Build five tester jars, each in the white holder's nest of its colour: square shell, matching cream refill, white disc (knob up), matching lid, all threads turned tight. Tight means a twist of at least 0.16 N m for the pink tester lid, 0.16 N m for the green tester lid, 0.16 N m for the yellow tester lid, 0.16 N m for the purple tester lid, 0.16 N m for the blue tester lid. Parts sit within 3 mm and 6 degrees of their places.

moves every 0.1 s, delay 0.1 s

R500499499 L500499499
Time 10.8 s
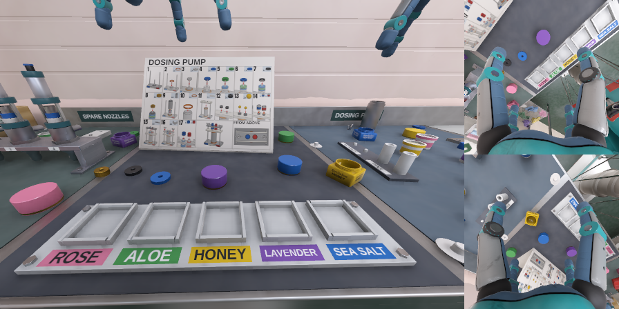C527 R565490309500600499400500497126t500427623i572500623m500572623r428500623e624433266 L480485311500600500600500502126t500573623i573500623m500427623r427500623e413449292 E499526

R500496499 L500496499
R500490499e503501503 L500490499e501494500
R500481499e505499505 L500481498e501487500
R500475499e504495505 L500475498e501481499
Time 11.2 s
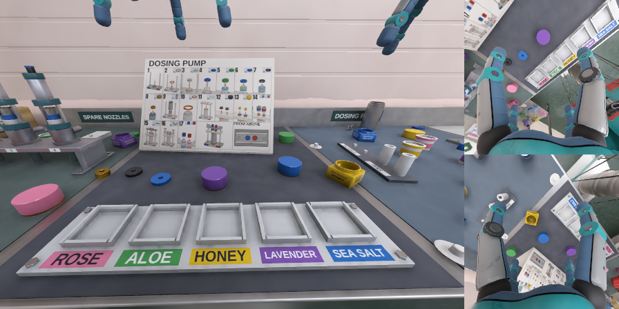C527 R565489309500600499400500497126t500427623i572500623m500572623r428500623e625436267 L480484311500600500600500502126t500573623i573500623m500427623r427500623e414449292 E499526

R500476498e503492504 L500476499e502482499
R500477499e502490503 L500477499e501482500
R500478500e502489503 L500478499e501481499
R500480499e501489503 L500479499e500482499
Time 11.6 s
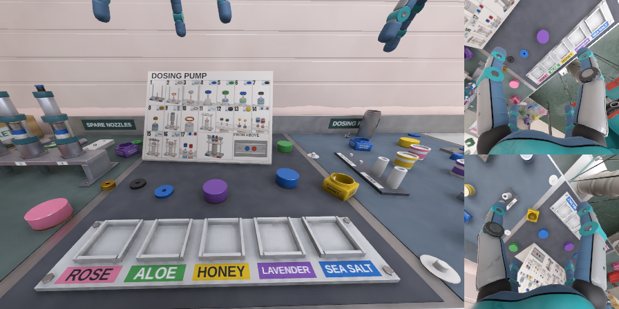C527 R565488309500600499400500497126t500427623i572500623m500572623r428500623e625440269 L480483311500600500600500502126t500573623i573500623m500427623r427500623e414451292 E499526

R500481498e501489503 L500481499e500483500
R500480499e501489504 L500480499e500482500
R500482499e502491504 L500482500e500483500
R500488499e502496504 L500488500e500489501
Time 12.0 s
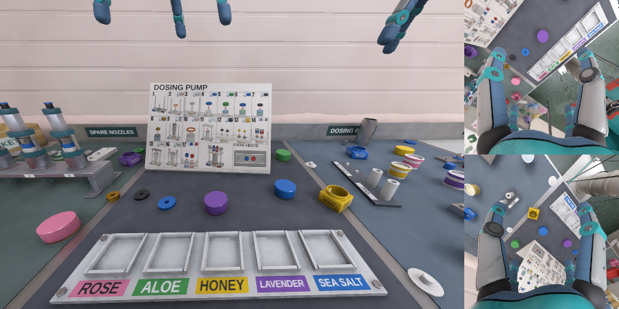C526 R565490309500600499400500497126t500427623i572500623m500572623r428500623e626445271 L480484312500600500600500502126t500573623i573500623m500427623r427500623e414451292 E499526

Re501502504 L500495499
hold
L500499499
hold
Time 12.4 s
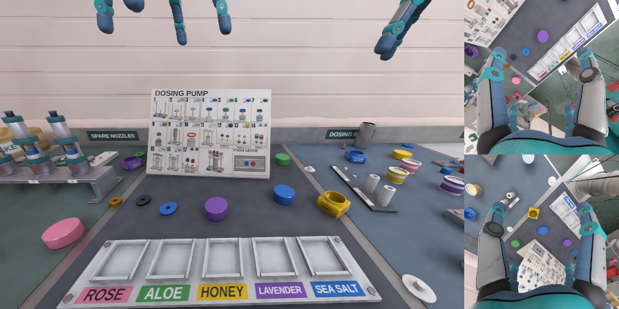C527 R565491309500600499400500497126t500427623i572500623m500572623r428500623e626448271 L480486312500600500600500502126t500573623i573500623m500427623r427500623e414452292 E499526

hold
E493502
E471508
E439516
E411524
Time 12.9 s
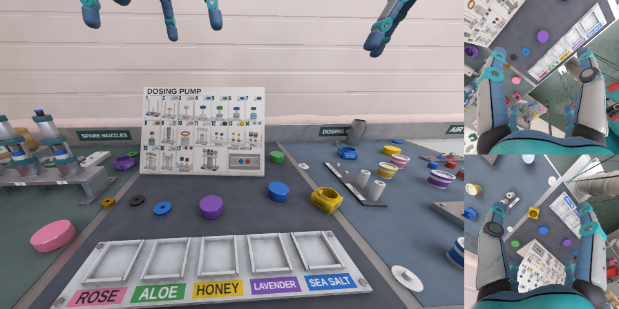C528 R557490315500600499401500487126t500427623i572500623m500572623r428500623e621447284 L472485309500600500599500512126t500573623i573500623m500427623r427500623e408452283 E493528

E399527
E409524
E437517
hold
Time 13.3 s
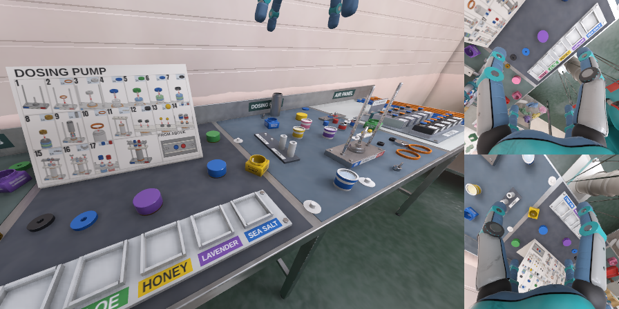C534 R523488330500600499412500453126t500427623i572500623m500572623r428500623e594445323 L445483294500600500589500546126t500573623i573500623m500427623r427500623e395449248 E472533

hold
hold
hold
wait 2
E501500
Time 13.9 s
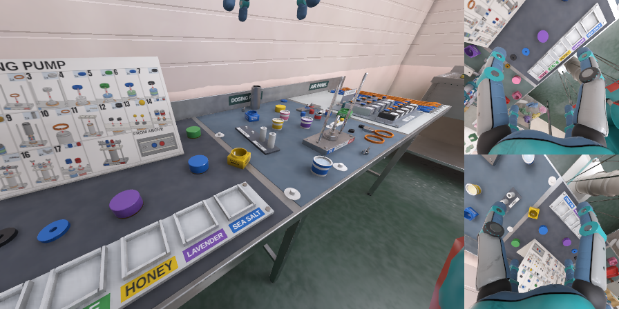C535 R516488331500600499416500446126t500427623i572500623m500572623r428500623e587444330 L440482290500600500585500553126t500573623i573500623m500427623r427500623e394449240 E468534

E513500
E537500
E570500
E603500
E629500
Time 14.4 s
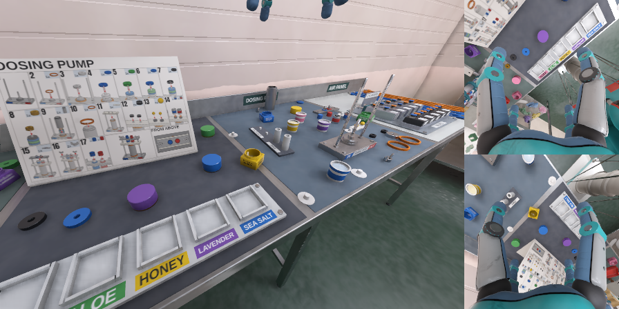C535 R533488327500600499407500462126t500427623i572500623m500572623r428500623e604444313 L452482300500600500593500537126t500573623i573500623m500427623r427500623e397449259 E478534

E643500
E644500
E631500
E607500
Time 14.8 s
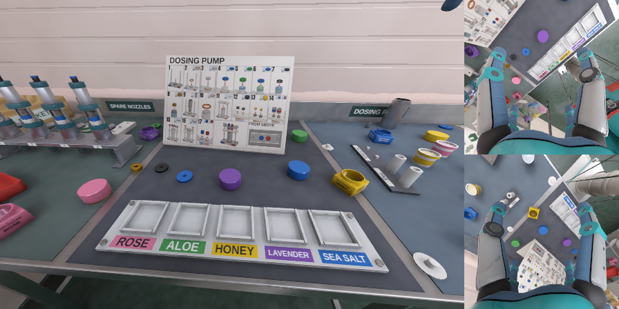C535 R583488292500600499402500521126t500427623i572500623m500572623r428500623e633444241 L500482315500600500598500478126t500573623i573500623m500427623r427500623e432449312 E513534

E573500
hold
hold
hold
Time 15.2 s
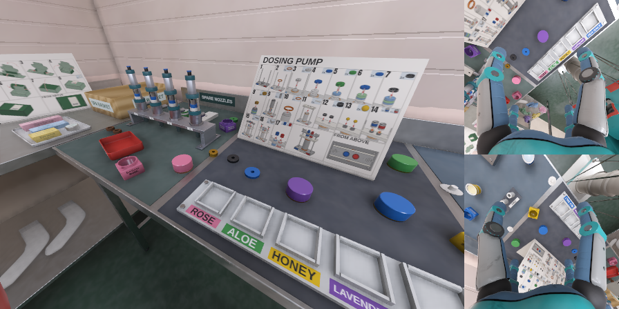C535 R598488264500600499414500550126t500427623i572500623m500572623r428500623e630444200 L527482311500600500586500449126t500573623i573500623m500427623r427500623e461449329 E531534

hold
hold
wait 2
R503486505500495500500t500508500i492500500m500492500r508500500 L487490504t500492500i491500500m500509500r509500500e485488501
R507478512501490500500t500512500i488500500m500488500r512500500 L473484510t500488500i488500500m500512500r512500500e467477502
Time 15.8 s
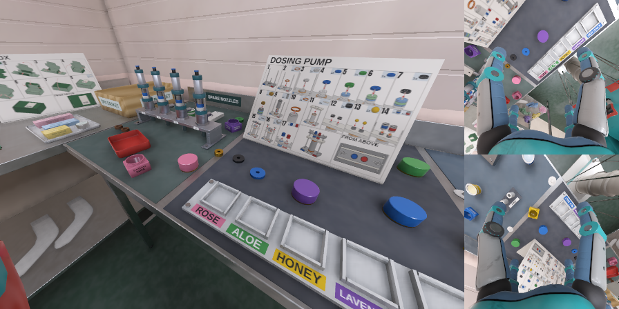C535 R599487263500600499414500551126t500428623i572500623m500572623r428500623e629444199 L527482311500600500586500448126t500572623i572500623m500428623r428500623e460447330 E531534

R510496521501482500500t500511500i489500500m500489500r511500500 L455488517t500489500i489500500m500511500r511500500e449481505
R514523526500477499500t500508499i490500499m500490499r510500499 L441498521t500491499i489500499m500510499r511500499e437495507
R513545523500481500500t500506500i490500500m500490500r510500500 L436506524500500500500t500494500i489500500m500511500r511500500
R509554515500488500500t500505500i489500500m500489500r511500500 L435508525t500495500i489500500m500511500r511500500
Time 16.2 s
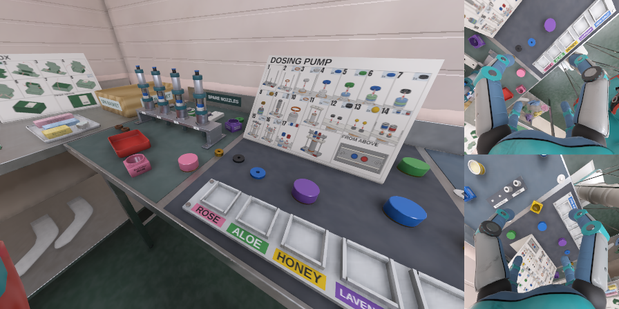C535 R603488271500600500404500529104t500441623i559500624m500559624r441500624e629446205 L510479317500600500586500449105t500559623i559500623m500441623r441500623e443442332 E531534

R504556507500493499500t500506500i488500500m500488500r512500500 L436508523t500495500i488500500m500512500r512500500
R502556504501495499500t500507500i489500500m500489500r511500500 L436508522t500493500i488500500m500512500r512500500
R501556503501497500500t500508500i489500500m500489500r511500500 L446507520t500492500i495500500m500505500r505500500
R502558502500498500500t500508500i495500500m500495500r505500500 L459505516t500491500i495500500m500505500r505500500
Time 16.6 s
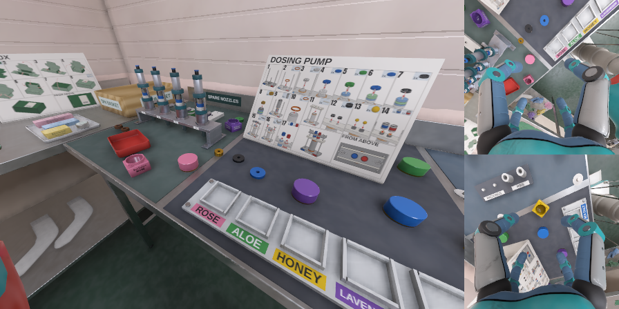C535 R606512276500600500401500516083t500448623i545500623m500545623r455500623e631458208 L483483327500600500586500448084t500552623i545500623m500455623r455500623e413447329 E531534

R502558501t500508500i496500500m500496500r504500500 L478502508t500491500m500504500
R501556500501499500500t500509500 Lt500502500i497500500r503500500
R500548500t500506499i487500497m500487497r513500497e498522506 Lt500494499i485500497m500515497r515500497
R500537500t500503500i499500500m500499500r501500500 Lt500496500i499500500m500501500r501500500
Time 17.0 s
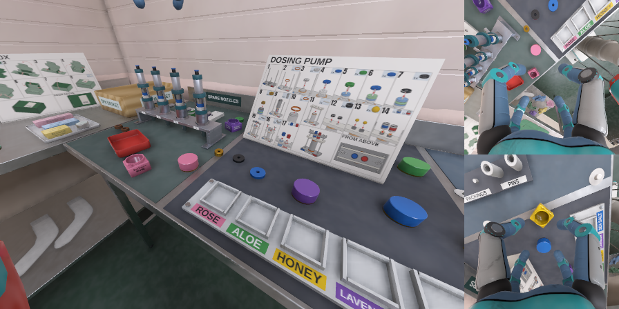C535 R606540276499600500401499513065t500460623i539500623m500539623r461500623e631472210 L472485332500600500586500448070t500544623i539500623m500461623r461500623e402448325 E531534

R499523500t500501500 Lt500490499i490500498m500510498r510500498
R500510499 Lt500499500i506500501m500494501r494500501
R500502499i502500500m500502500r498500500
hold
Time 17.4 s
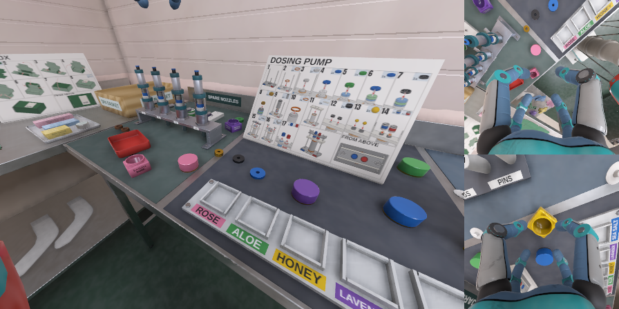C535 R606549277499600500401499513062t500462623i537500623m500537623r463500623e631476211 L472485332500600500586500448058t500537623i534500623m500466623r466500623e402448325 E531534

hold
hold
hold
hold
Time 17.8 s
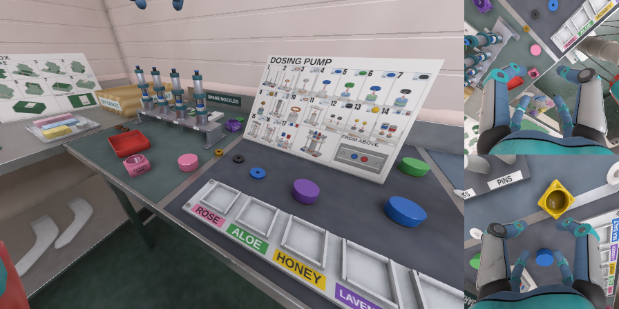C535 R606549277499600500401499513062t500462623i538500623m500538623r462500623e631476211 L472485332500600500586500448065t500539623i539500623m500461623r461500623e402448325 E531534

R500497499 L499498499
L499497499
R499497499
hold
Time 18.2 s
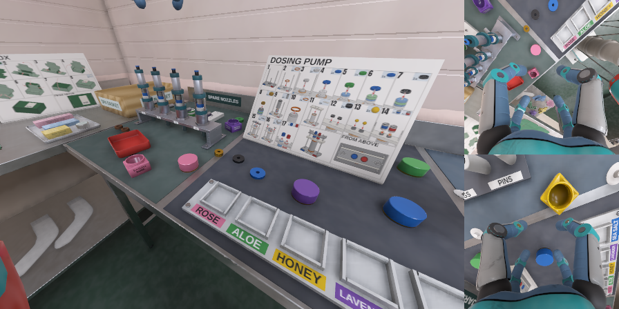C535 R606549277499600500401499513062t500462623i538500623m500538623r462500623e631476211 L472485332500600500586500448065t500539623i539500623m500461623r461500623e402448325 E531534

hold
hold
R501493489500498500500
R503490479500495500500
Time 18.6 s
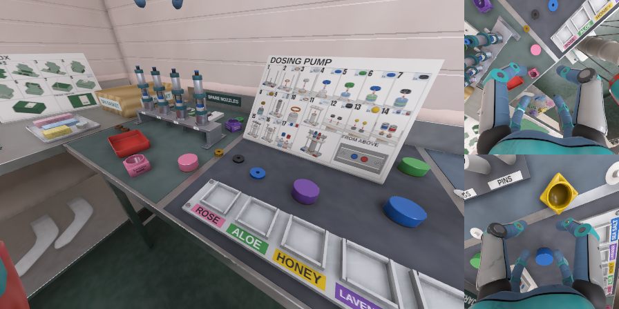C535 R606548276499600500401499513062t500462623i538500623m500538623r462500623e631475211 L472485332500600500586500448065t500539623i539500623m500461623r461500623e402448325 E531534

R504498471500494500500
R504511469500494500500
R504521472500495500500
R503526478500496499500
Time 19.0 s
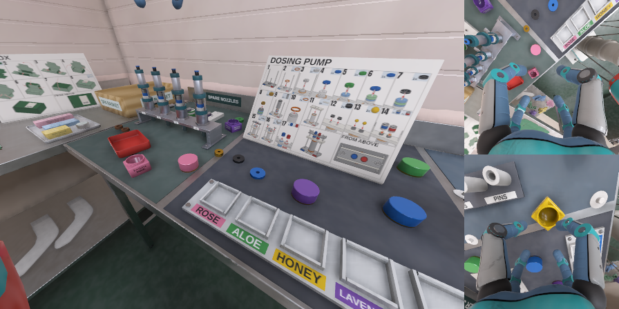C535 R608552263499600500400499504062t500462623i538500623m500538623r462500623e634475199 L472485332500600500586500448065t500539623i539500623m500461623r461500623e402448325 E531534

R501529487500497499500
R500530495
R500524499
R500517500
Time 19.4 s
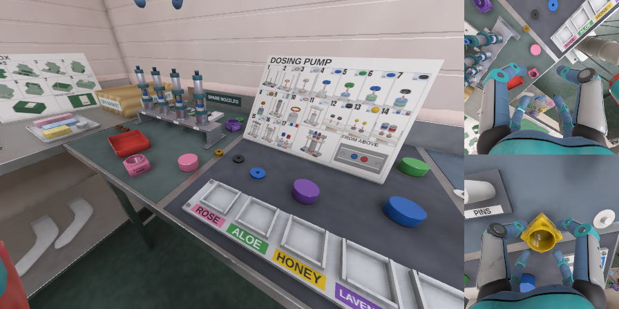C535 R609564260500600500400500501062t500462623i538500623m500538623r462500623e633481198 L472485332500600500586500448065t500539623i539500623m500461623r461500623e402448325 E531534

R500508499
R500502499
hold
hold
Rt500504500i496500500m500496500r504500500
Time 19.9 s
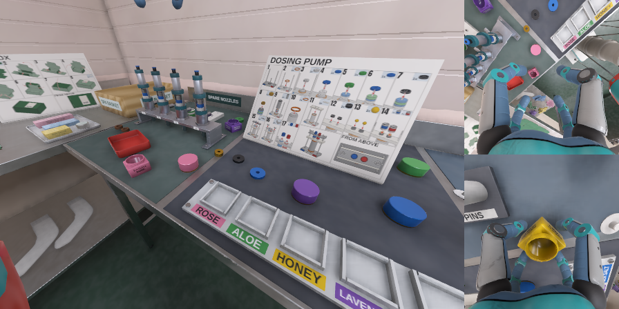C535 R609566260500600500400500501062t500462623i538500623m500538623r462500623e633482199 L472485332500600500586500448065t500539623i539500623m500461623r461500623e402448325 E531534

R499498500500499500500t500505500i495500500m500495500r505500500
R499498500500498500500t500505500i495500500m500495500r505500500
Rt500505500i495500500m500495500r505500500
R500498499500500500500t500505500i495500500m500495500r505500500
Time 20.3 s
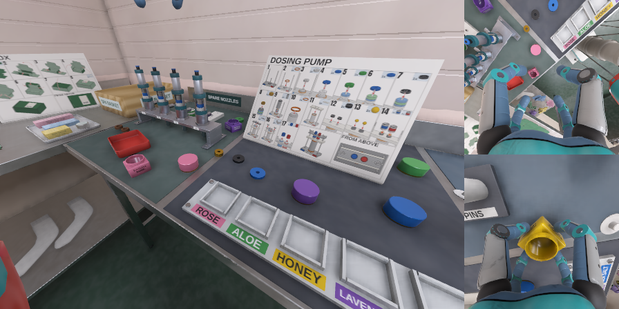C535 R608566260500600500400500499052t500468623i533500623m500533623r467500623e633482199 L472485332500600500586500448065t500539623i539500623m500461623r461500623e402448325 E531534

R500496499500502500500t500503500i498500500m500499500r505500500
R500490499t500504498i494500498m500494498r506500498
R499482500t500508497i487500496m500487496r512500496
R494471502500498500500t500512496i482500494m500482494r517500494e502482501
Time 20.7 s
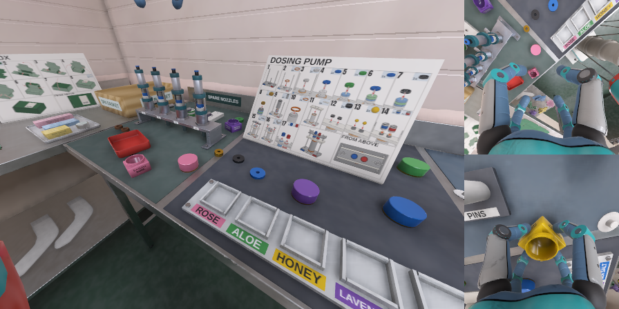C535 R608563260500600500400500501049t500469623i531500623m500532623r469500623e633480198 L472485332500600500586500448065t500539623i539500623m500461623r461500623e402448325 E531534

R485465505500494500500
R467470511500487500500
R450480517500481500500
R441488520499478500500
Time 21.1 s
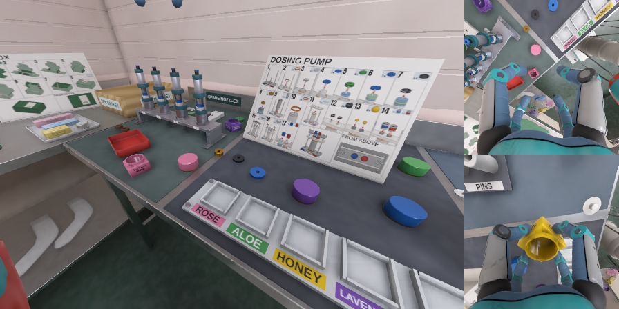C535 R599552263500600500401500488048t500470623i531500623m500531623r469500623e633475202 L472484332500600500586500448065t500539623i539500623m500461623r461500623e402448325 E531534

R439493521499477500500
R440495521500477500500
R440495520501477501500e473504550
R440495520500477501500e469502549
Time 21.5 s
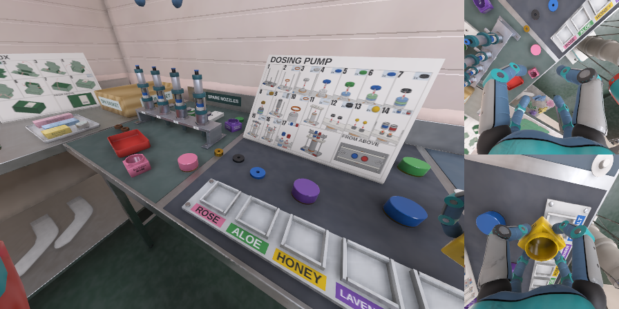C535 R570549273500600500413500451048t500470623i531500623m500531623r469500623e623479227 L472484332500600500586500448065t500539623i539500623m500461623r461500623e402448325 E531534

R440495521500477500500 L499499499
R439496520500477500500
R441498519500477500500
R446506518500479500500
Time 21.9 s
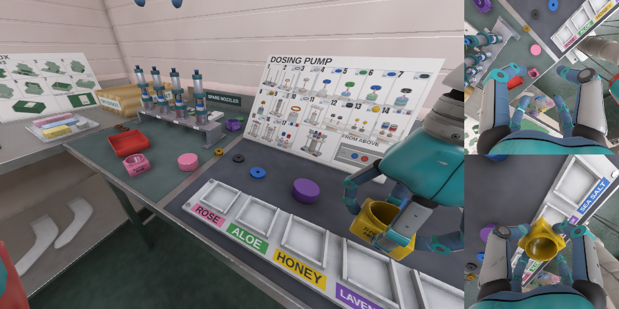C535 R544548282500600499435499424048t500470623i531500623m500531623r469500623e605480247 L472484332500600500586500448065t500539623i539500623m500461623r461500623e402448325 E531534

R456514515501483500500
R474519508501490501500
R492519502
R500513499
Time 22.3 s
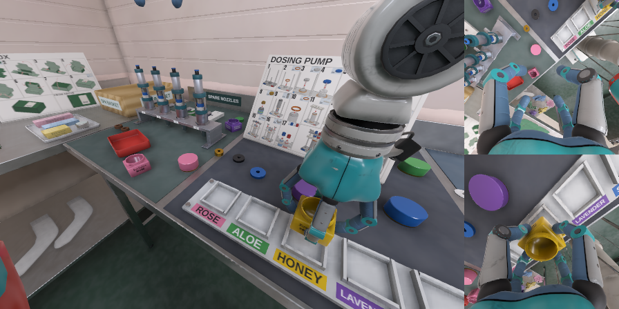C535 R532555286500600500448500414048t500470623i531500623m500531623r469500623e594486253 L472484332500600500586500448065t500539623i539500623m500461623r461500623e403448325 E531534

R500505499
hold
hold
hold
R501500498500499500500
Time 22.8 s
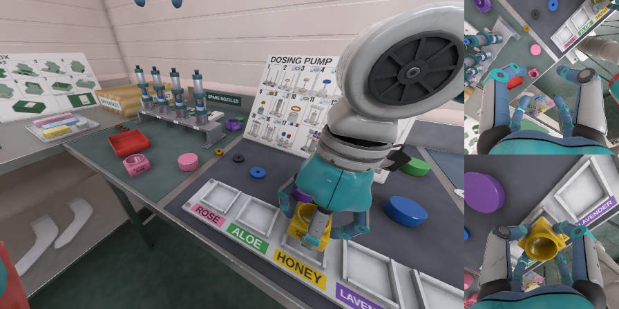C535 R532557286499600500448500415048t500470623i531500623m500531623r469500623e594487253 L472484332500600500586500448065t500539623i539500623m500461623r461500623e402448325 E531534

R501503497500497499500
R500505497
R499505498
R500504499
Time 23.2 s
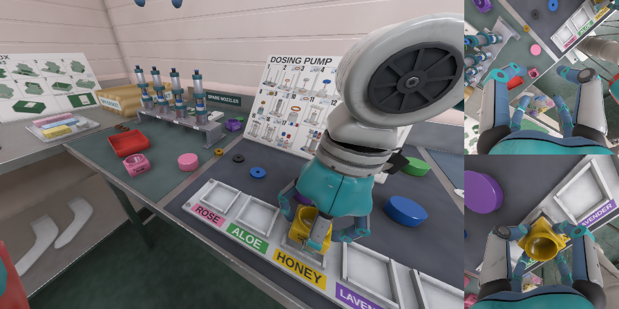C535 R532559285500600500450500413048t500470623i531500623m500531623r469500623e594488253 L472484332500600500586500449065t500539623i539500623m500461623r461500623e402448325 E531534

R500505500
R500506500
R500507499
R500506499
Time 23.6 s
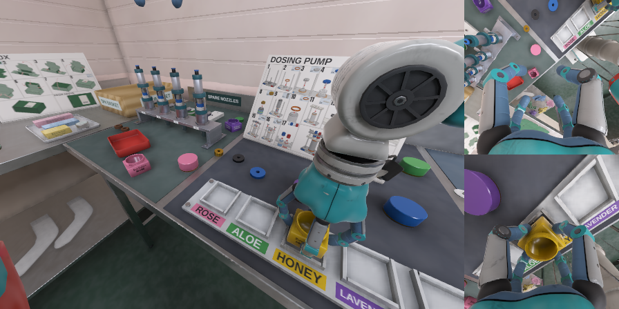C535 R532562286500600500450500413048t500470623i531500623m500531623r469500623e594490252 L472484332500600500586500449065t500539623i539500623m500461623r461500623e402448325 E531534

R500505499
hold
hold
hold
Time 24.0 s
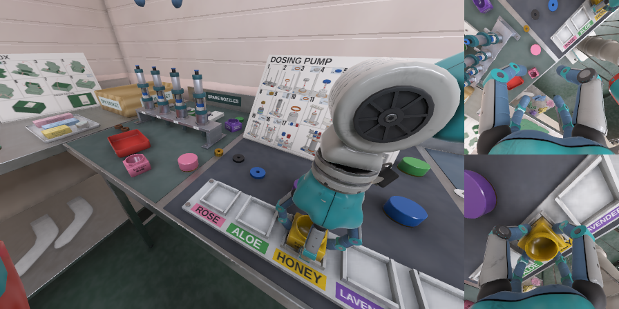C535 R532564285500600500450500413048t500470623i531500623m500531623r469500623e593490252 L472484332500600500586500449065t500539623i539500623m500461623r461500623e402448325 E531534

Rt500506499i491500498m500491498r508500498 L493488500500502500500t500498500i496500500m500504500r504500500e494493495
R500499500500499500500t500500499i499500500m500499500r501500500 L483481502500504500500t500494499i490500498m500510498r510500498
R499499500500498500500t500498500i501500500m500501500r499500500 L466499505500508500500t500498500i496500500m500504500r504500500
R499498500t500497500i503500500m500502500r497500500 L453526508500512500500t500501500i503500500m500497500r497500500
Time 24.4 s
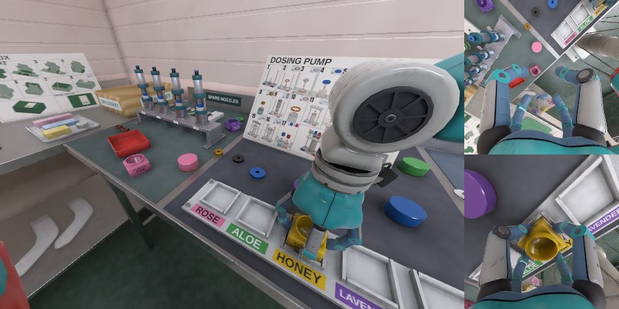C535 R532564286500600500451500413051t500468623i532500623m500532623r468500623e593491252 L464482333500600500582500443055t500535622i533500622m500467622r467500622e396446321 E531534

R499494500500500500500t500497500i504500500m500503500r497500500 L450543509501513500500i505500501r495500501
R500488499500502500500t500497500m500504500r496500500 L455548507501512500500
R504476497m500503500 L461552506500510500500
R508467494t500498500 L466556506500509500500
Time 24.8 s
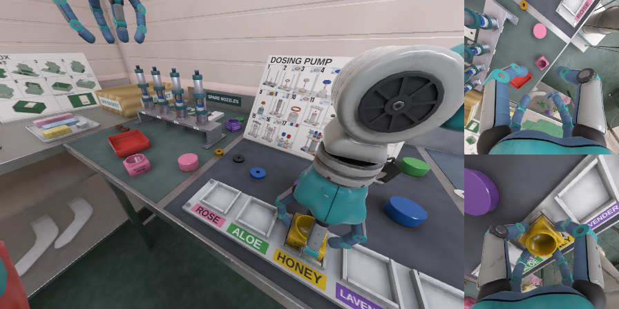C535 R532561285500600500450500413057t500465623i535500623m500536623r465500623e594489252 L447499336500600500572500431062t500537623i537500623m500463623r463500623e382448309 E531534

R519468488i501500500 L471561505500507500500
R531475481 L477562504501506501500
R539480477 L484564503501504501500
R540485476 L490563502500503500500
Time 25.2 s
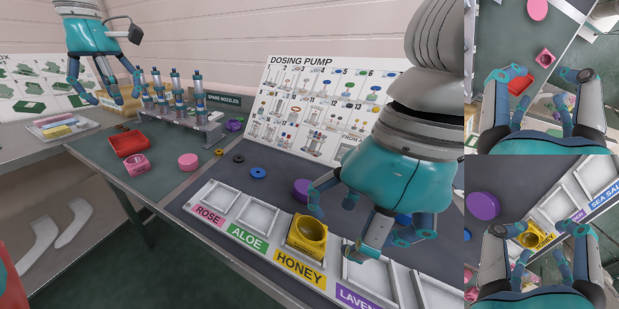C535 R543549279500600500450500413060t500464623i536500623m500537623r464500623e603482248 L436526338500600500565500424062t500538623i537500623m500462623r463500623e377449303 E531534

R540488475 L494554501500502500500
R540489475e533485464 L497541500
R538489476 L499523499
R533490479 L500510499e503502504
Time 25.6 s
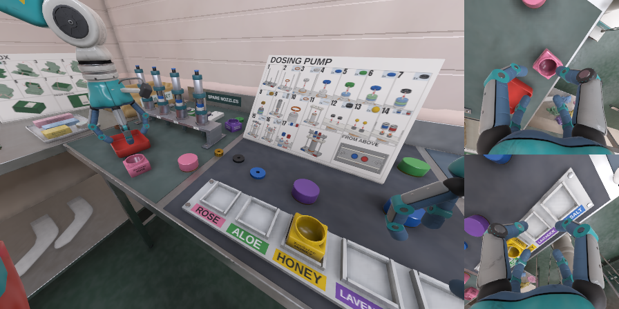C535 R562543268500600500450500413060t500464623i536500623m500537623r464500623e621474230 L433548338500600500563500422062t500538623i537500623m500462623r463500623e378459308 E531534

R519494487
hold
R500499500
hold
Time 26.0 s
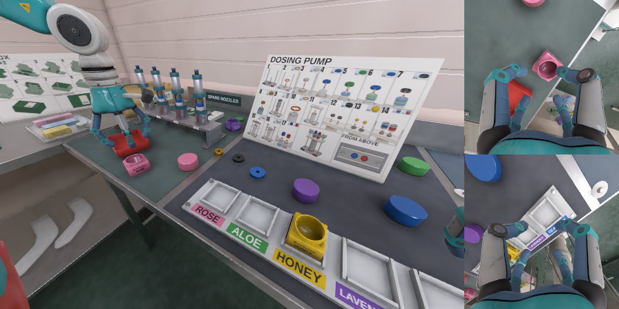C535 R567542265500600500450500413060t500464623i536500623m500537623r464500623e625472225 L434548338500600500563500422062t500538623i537500623m500462623r463500623e379458309 E531534

hold
hold
L501512493500496500500
L502525487500492500500
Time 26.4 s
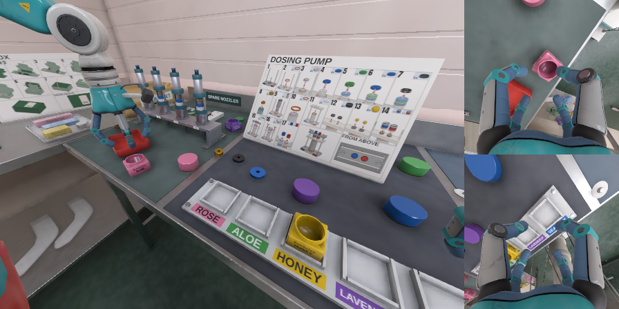C535 R567542265500600499450499413060t500464623i536500623m500537623r464500623e625472225 L434550337500600500565500424062t500538623i537500623m500462623r463500623e379459309 E531534

L502531489500494500500
L501531496
L500526499500499500500
L500517499
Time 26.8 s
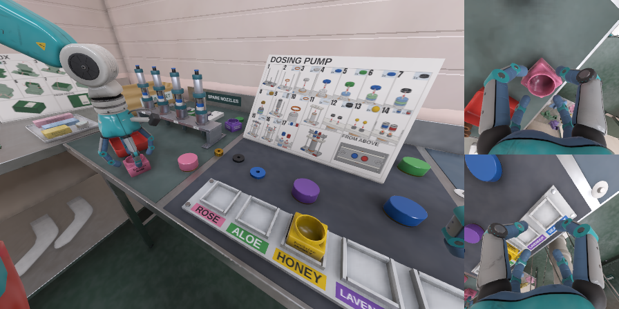C535 R567542265500600499450499413060t500464623i536500623m500537623r464500623e625472225 L434563334500600500569500428062t500538623i537500623m500462623r463500623e381466313 E531534

L500507499
hold
hold
L499499499501501500500t500497501i496500500m500504501r504500500
Lt500496501i495500500r505500500
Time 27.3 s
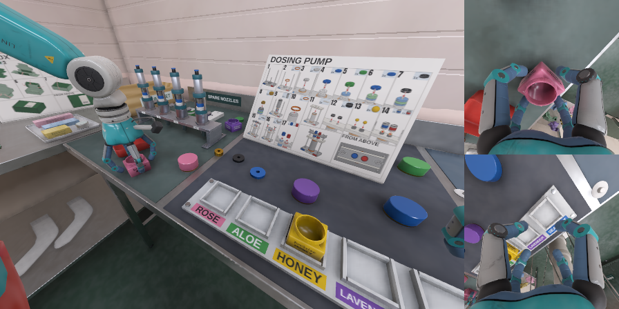C535 R567542265500600499450499413060t500464623i536500623m500537623r464500623e625472225 L435565334500600500569500428062t500537623i537500623m500462623r463500623e382468313 E531534

L499499499500501500500t500495500i495500500m500505500r505500500
Lt500494500i495500500m500506500r505500500
L500497500t500494500i495500500m500506500r505500500
L500495500500499500500t500497500i499500500m500502500r501500500
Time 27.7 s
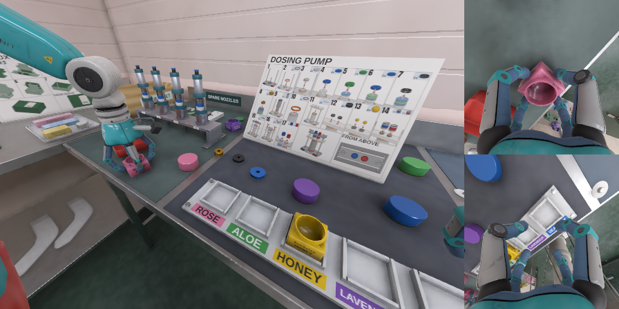C535 R567542265500600499450499413060t500464623i536500623m500537623r464500623e625472225 L434565334500600500568500427051t500532623i532500623m500467624r468500623e382467313 E531534

L500490500t500496498i493500498m500507498r507500498
L501483499t500491496i486500495m500514495r513500495
L508473496500504500500t500488495i482500493m500519493r518500493
L518467492500511500500i483500494m500518494r517500494
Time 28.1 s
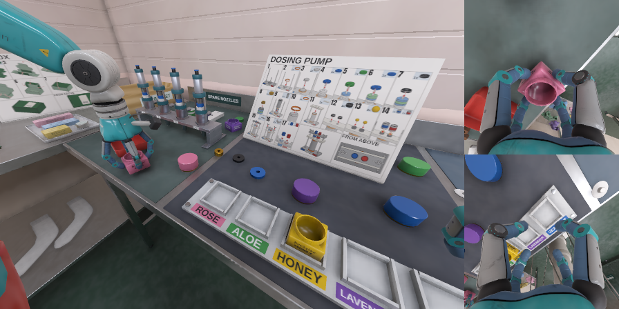C535 R567542265500600499450499413060t500464623i536500623m500537623r464500623e625472225 L435560334500600500568500427048t500530623i531500623m500469623r469500623e381464312 E531534

L534472488500521500500m500517494
L549481485500529500500t500489497
L557488483500533500500
L558491483500533500500e540518531
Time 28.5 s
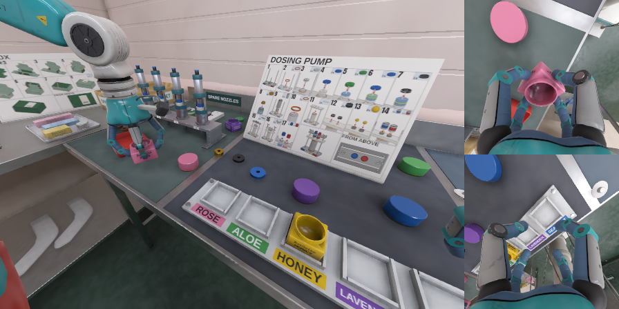C535 R567542265500600499450499413060t500464623i536500623m500537623r464500623e625472225 L451550329500600500540500408048t500530623i531500623m500469623r469500623e389468320 E531534

L556492479500534500500
L554493475500534500500
L552495470500534500500
L550498469500533500500
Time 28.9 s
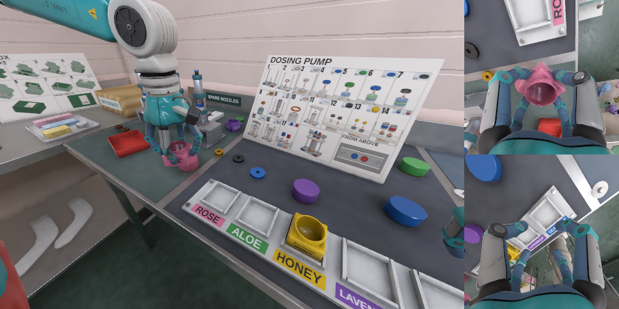C535 R567542265500600499450499413060t500464623i536500623m500537623r464500623e625473225 L475548320500600500490500401048t500530623i531500623m500469623r470500623e410476331 E531534

L547505471500531500500
L541513478500526500500
L524519488500515500500
L508520495500506500500
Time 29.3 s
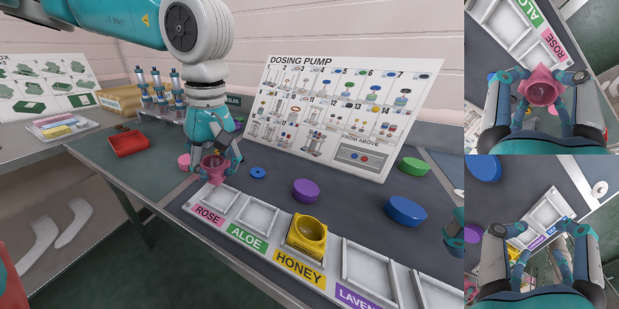C535 R567542265500600499450499413060t500464623i536500623m500537623r464500623e624472225 L494552309500600500450500413048t500530623i531500623m500469623r470500623e429484335 E531534

L500513498
L499505500
hold
hold
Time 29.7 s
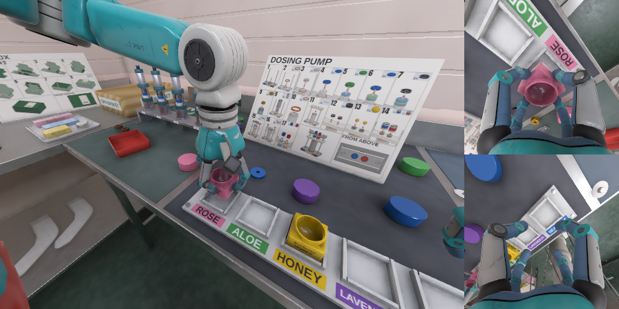C535 R567542265500600499450499413060t500464623i536500623m500537623r464500623e625472225 L494557309500600500448500415048t500530623i531500623m500469623r470500623e430486334 E531534

hold
L498501496
L497503494
L498504494
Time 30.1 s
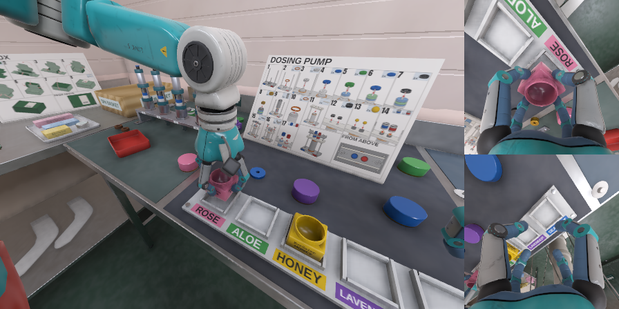C535 R567542265500600499450499413060t500464623i536500623m500537623r464500623e625472225 L494558308500600500448500415048t500530623i531500623m500469623r470500623e429487334 E531534

L499504496
L499504498
L499504500
L499506500
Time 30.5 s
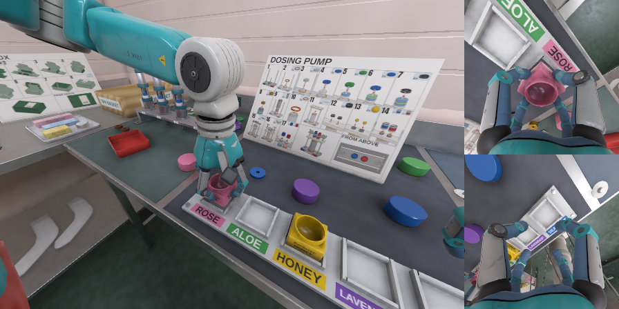C535 R567542265500600499450499413060t500464623i536500623m500537623r464500623e625472225 L493560307500600500448500414048t500530623i531500623m500469623r470500623e429488334 E531534

L500508499
L500507499
L500504500
hold
